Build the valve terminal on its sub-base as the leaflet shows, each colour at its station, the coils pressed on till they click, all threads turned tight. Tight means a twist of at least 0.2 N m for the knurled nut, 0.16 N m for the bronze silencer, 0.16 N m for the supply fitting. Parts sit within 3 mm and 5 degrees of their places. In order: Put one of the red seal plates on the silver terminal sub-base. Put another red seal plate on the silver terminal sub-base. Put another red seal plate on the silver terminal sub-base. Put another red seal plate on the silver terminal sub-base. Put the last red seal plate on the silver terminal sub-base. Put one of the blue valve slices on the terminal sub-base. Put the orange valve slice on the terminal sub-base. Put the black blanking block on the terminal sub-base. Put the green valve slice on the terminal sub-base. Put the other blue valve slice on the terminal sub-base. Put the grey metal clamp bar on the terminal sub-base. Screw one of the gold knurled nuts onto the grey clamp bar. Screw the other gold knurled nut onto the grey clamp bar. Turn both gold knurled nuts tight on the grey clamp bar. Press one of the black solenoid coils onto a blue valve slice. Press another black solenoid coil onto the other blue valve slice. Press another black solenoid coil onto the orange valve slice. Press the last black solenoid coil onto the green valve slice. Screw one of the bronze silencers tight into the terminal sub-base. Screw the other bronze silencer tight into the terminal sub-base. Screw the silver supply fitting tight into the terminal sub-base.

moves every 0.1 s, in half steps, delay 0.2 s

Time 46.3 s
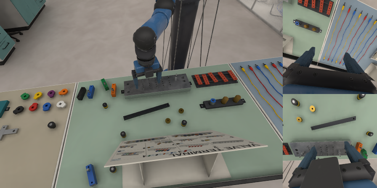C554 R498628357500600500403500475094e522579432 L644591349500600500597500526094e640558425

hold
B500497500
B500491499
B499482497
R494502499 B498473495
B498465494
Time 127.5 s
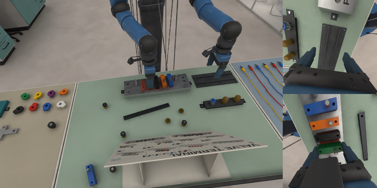C554 R501649379500600500510500400076e467585451 L588647390500600500490500599088e573585468

R500510500
R500510500
R500506500
hold
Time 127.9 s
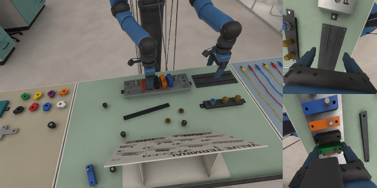C554 R501652379500600500510500400076e467585451 L588647390500600500490500599088e573585468

hold
R500500500500500500512
hold
hold
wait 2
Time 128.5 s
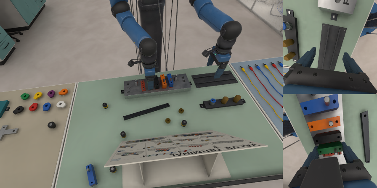C554 R501653379500600501510501400076e467585451 L588647390500600500490500599088e573585468

hold
R500494500
R500476500
R500456500498500501500
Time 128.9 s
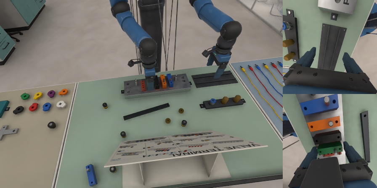C554 R501653379500600501510501400088e467585451 L588647390500600500490500599088e573585468

R500434500
R501426502
R500442500
R500462500
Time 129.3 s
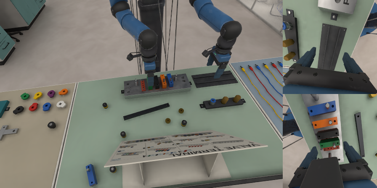C554 R501641379500600500510500400088e467585451 L588647390500600500490500599088e573585468

R500482500
hold
hold
B501499502
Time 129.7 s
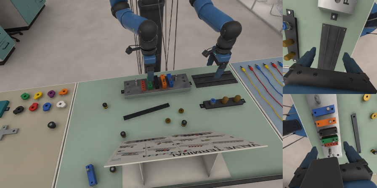C554 R501634379500600500510500400088e467585451 L588647390500600500490500599088e573585468

B506490509
B513477520
B520465531
B525458538
B527455539
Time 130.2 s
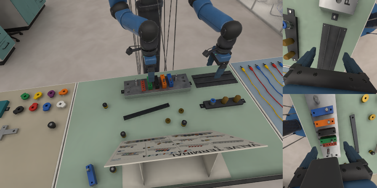C554 R501634376499600499513499401088e464585446 L587647389500600499487501599088e569585466

B525459536
B518469528
B510483517
hold
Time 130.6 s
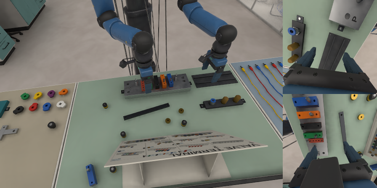C554 R495635359500600500524500403088e452585426 L580647381501600500476500597088e555585458

hold
hold
hold
hold
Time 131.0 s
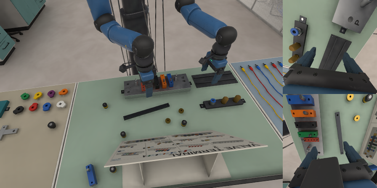C554 R497634356500600500527500404088e450585421 L580647381500600500473500596088e552585456

hold
hold
hold
hold
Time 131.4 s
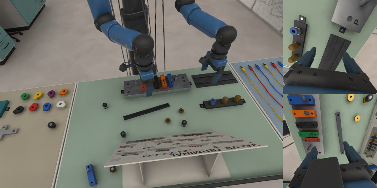C554 R496635356500600500527500404088e450585421 L580647381500600500473500596088e552585456

hold
R489494484500500500504 L499478498497500500500
R476488463 L498452497493500497500
R460480440500498500500 L499422496487500495500
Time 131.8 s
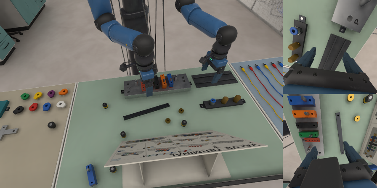C554 R497634356500600500527500404088e450585421 L580647381500600500473500596088e552585456

R449472424500496500500 L501398494480500492500
R444468413500494500500 L503384493476500490500
R442466406500494500500 L504380495473500490500
R441464405498494501500 L504384495474500491500
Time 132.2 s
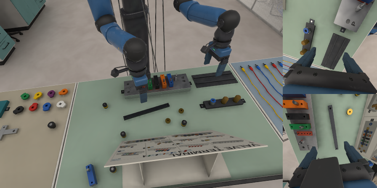C554 R488630344500600500528500404092e453584415 L580631380504599489473511596088e550585460

R439466406498494501500 L501398494480500492500
R439466403500494500500 L501424494487500495500
R439466403501494502500 L502452496492500496500
R439466403500494503500 L500478497
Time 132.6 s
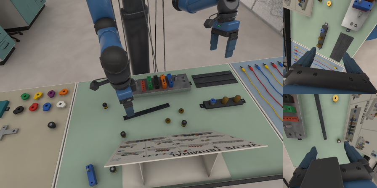C554 R475623324500600500533500406092e455581399 L581606379511595471475531592088e549585463

R441466405498494501500 L500494500
R440464408498494501500
R440464408498494501500
R439466406
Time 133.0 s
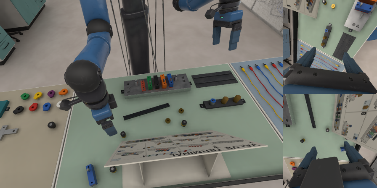C554 R462616302500600501537500407092e453574380 L581599379512594468475534591088e549585462

R439466406498496501500
R446468413498494501500
R454472425
R465478444499498498500
